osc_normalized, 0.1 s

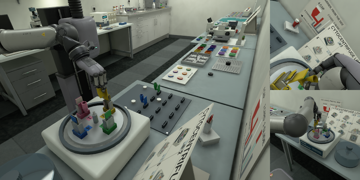R 476 -275 219, 3 -1 -100, 100 -1 3, 5, tips 13 26 104, 14 50 106, 5 37 56, -8 35 50. Base. Camera 855 -568 489, -52 67 -52, 81 59 -5

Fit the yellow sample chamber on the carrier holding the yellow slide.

[0.003, -0.003, -0.023, 0.000, 0.000, 0.000, 1.00, 0.000, 0.000, 0.000, 0.000, 0.000, 0.000, 0.000, 0.000, 0.000, 0.000, 0.000, 0.000, 0.000, 0.000, 0.000]
